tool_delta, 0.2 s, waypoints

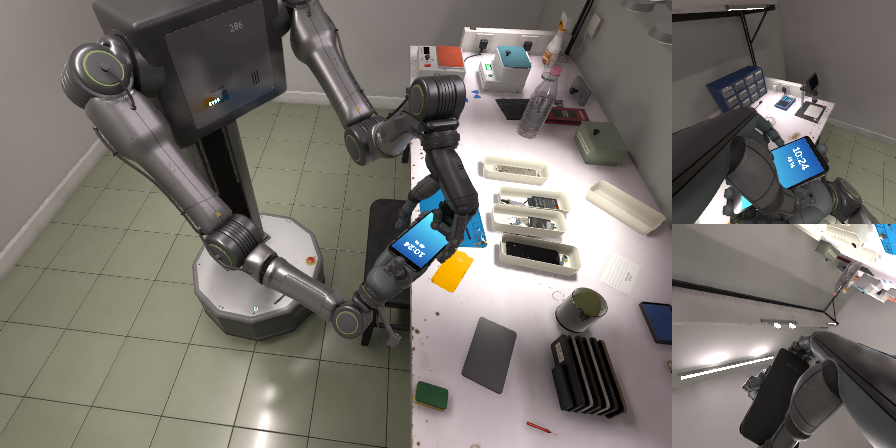R 167 552 419, 19 -98 -1, 73 13 67, 114, tips 18 -25 140, 25 138 141, 5 137 142, -14 137 138, -33 128 119. L 155 541 414, -36 89 -28, -68 -4 73, 53, tips 18 -6 148, 17 -102 150, 8 -52 88, -12 -48 78, -26 -47 71. Camera 1658, -1 77 64, 100 1 0

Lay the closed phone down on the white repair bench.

R500500500t498537508i499476507m501488503r500494502l500502499 L480500497500499500501t500500500i500497499m500500500r500500500l500500499
